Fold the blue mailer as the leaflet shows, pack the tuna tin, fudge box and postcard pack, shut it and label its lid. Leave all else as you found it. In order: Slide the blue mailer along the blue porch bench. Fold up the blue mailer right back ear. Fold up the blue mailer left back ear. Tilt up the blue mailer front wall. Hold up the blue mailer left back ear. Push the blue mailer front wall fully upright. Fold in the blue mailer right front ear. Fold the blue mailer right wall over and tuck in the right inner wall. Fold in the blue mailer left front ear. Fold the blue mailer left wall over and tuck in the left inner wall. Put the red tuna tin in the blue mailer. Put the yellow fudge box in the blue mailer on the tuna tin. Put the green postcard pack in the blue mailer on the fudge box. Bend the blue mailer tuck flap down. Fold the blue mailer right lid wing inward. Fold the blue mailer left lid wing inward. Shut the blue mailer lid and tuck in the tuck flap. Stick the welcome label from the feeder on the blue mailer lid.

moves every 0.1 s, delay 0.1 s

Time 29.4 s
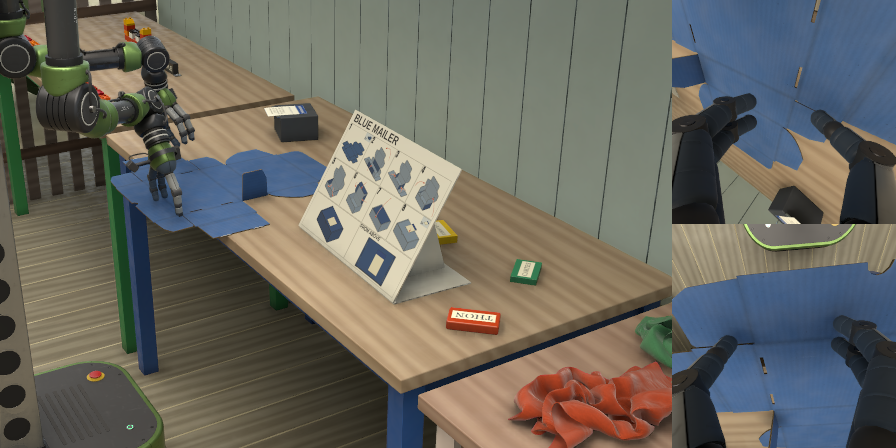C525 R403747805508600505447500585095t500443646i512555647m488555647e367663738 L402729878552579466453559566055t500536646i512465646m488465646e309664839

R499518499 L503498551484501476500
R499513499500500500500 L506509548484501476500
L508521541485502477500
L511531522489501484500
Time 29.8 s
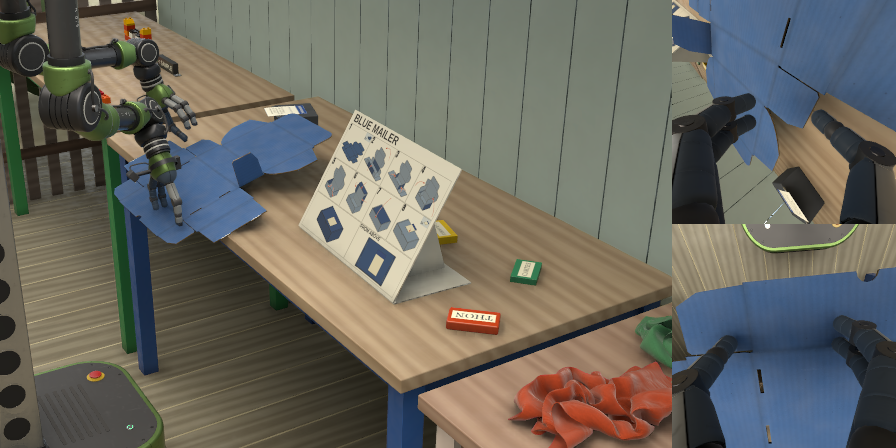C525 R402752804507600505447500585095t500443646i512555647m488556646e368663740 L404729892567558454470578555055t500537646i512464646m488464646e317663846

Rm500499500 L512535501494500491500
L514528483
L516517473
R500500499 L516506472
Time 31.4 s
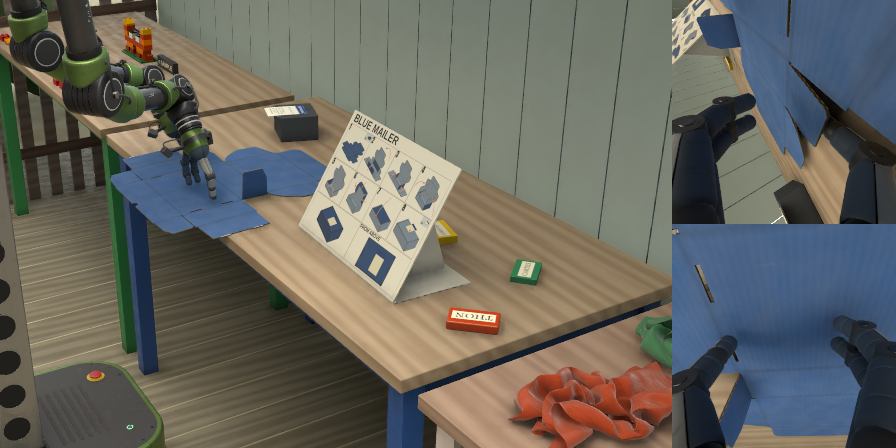C525 R423744829511599507447500585095t500443646i512555647m488555647e377661765 L413741886573547449479585549054t500536645i512464646m488464646e321663849

R502515502
R500511499
R500510498500501499500
hold
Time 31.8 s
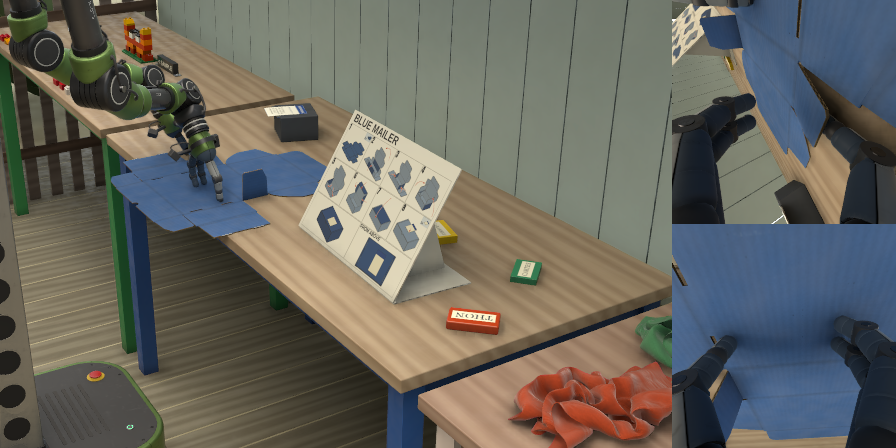C525 R424747831510599508446499584095t500443645i512555646m488555647e378661767 L413740885573547450480585549056t500538645i512464646m488464646e321663849

R500509498
hold
Rt500501500
Ri500501502
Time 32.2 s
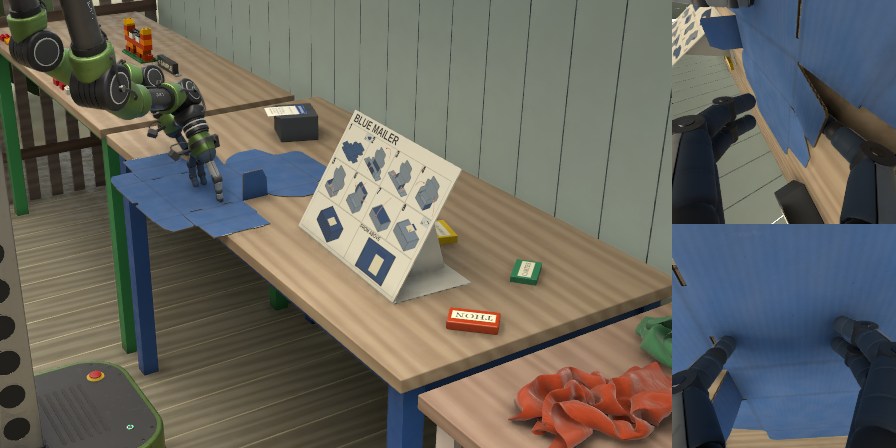C525 R424747831510599508446499584095t500443645i512555646m488555647e378661766 L413740885573547450480585549056t500537645i512464646m488464646e321663849

hold
L502500500
hold
Lt500499500
Rt500502501i500501502
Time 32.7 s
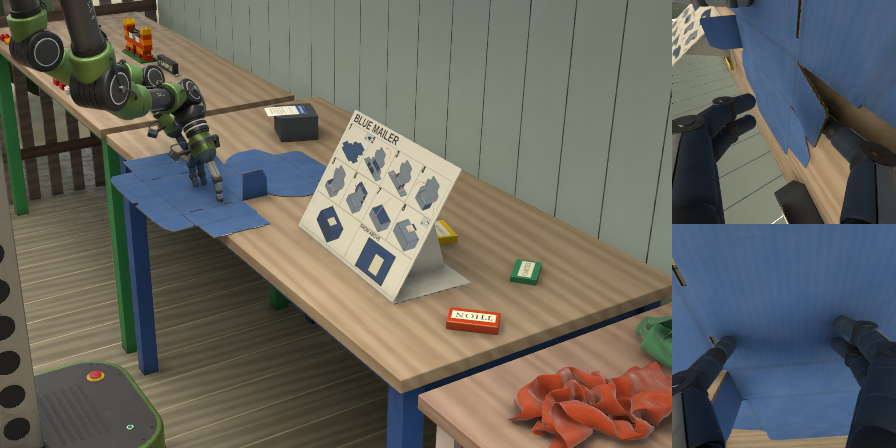C525 R424747831510599509446498584095t500443645i512555646m488555647e378661766 L413740885573547450480585549055t500537645i512464646m488464646e321663849

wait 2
L503490498
L506479495
L513469485
L519466474
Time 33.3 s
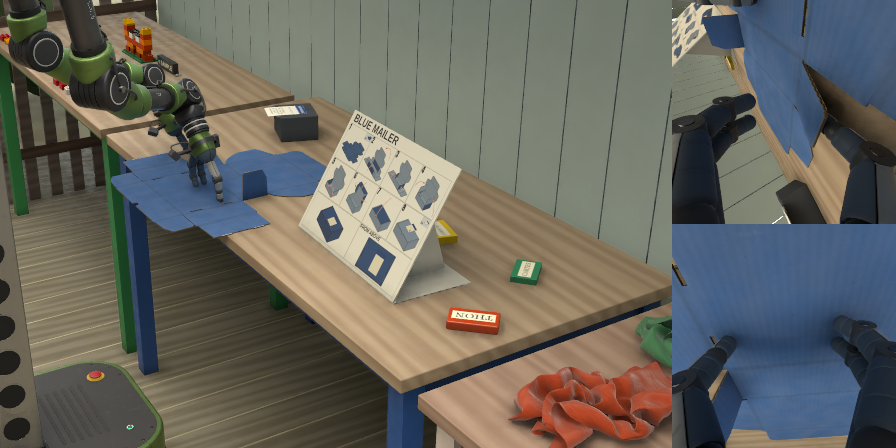C525 R424747831510599509446498584095t500443645i512555647m488555647e378661766 L414737884573547450480585549056t500537645i512464646m488464646e320663848

L525474462
L528486455
Rt500502501 L529504454
Ri500502502 L527518457
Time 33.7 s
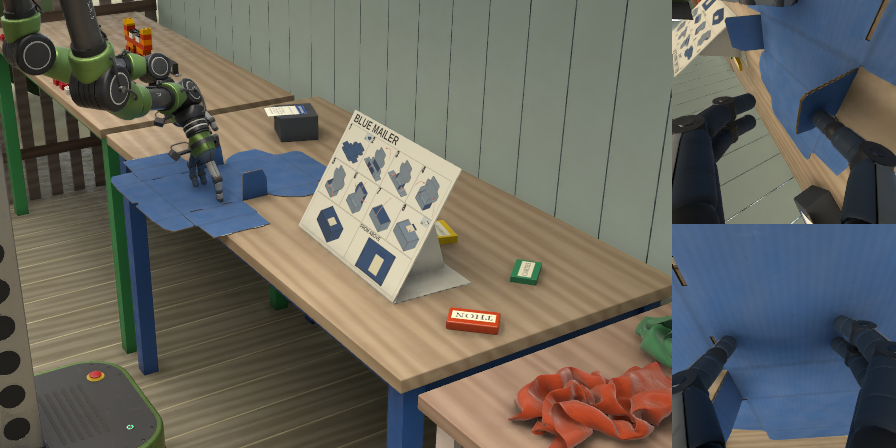C525 R424746831510599509446498584095t500443645i512555647m488555647e378661766 L422729873573547450479585549056t500537645i512464646m488464646e318663844

L521527466
Ri500502501 L515528476
Rm500501499 L508520487
Rt500504500i500498500m500498500 L504509496
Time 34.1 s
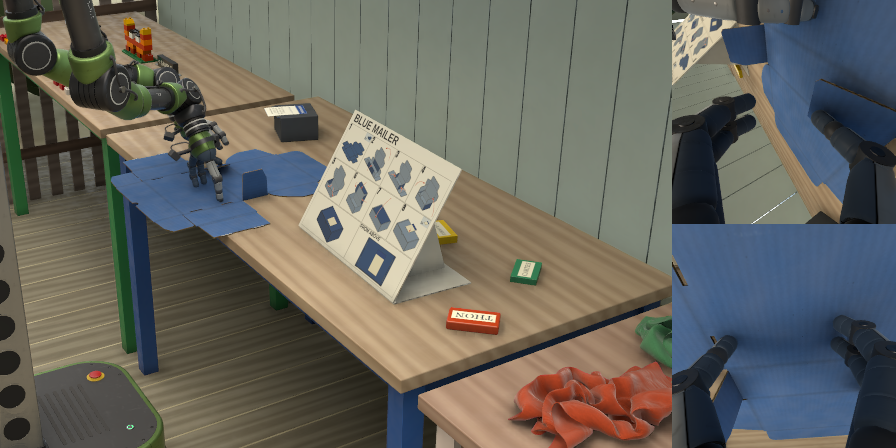C525 R424746830510599509446498584095t500443646i512555647m488555647e378661766 L428737862573547450480585549055t500536645i512464646m488464646e321663845

Rt500508500i500495500m500495500 L498494504
R499510499499501498500 L493483511
Rt500506501m500497500 L485474525
Rt500504501i500496501m500501500 L475471536500499501500t500502500
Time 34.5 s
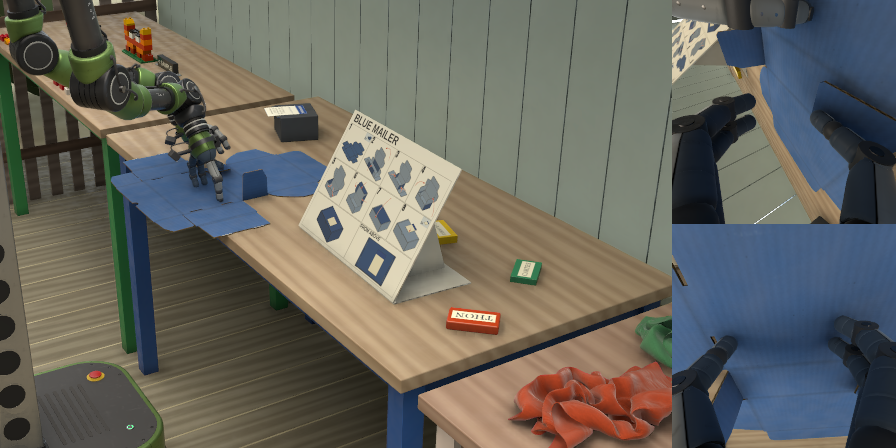C525 R424747830510599508446499584093t500444645i512556645m488551647e378661766 L427735863573547450480585549054t500535645i512464646m488464646e319663844

Rt500503501i500497502 L459478535500496503500
Rt500503501m500503500 L444488524499491507500
R500509498t500502501i500498502 L432497504499485511500
L425501487498481514500
